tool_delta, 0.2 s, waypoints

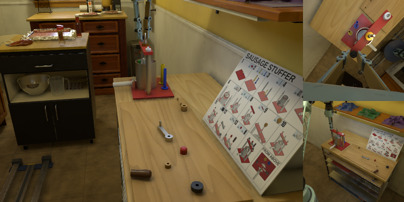R -44 255 1374, 0 100 0, -75 0 -66, 29. Base. Camera 1378, 0 41 91, 100 1 0

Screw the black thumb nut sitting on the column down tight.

R500500500500500539471 B500500500
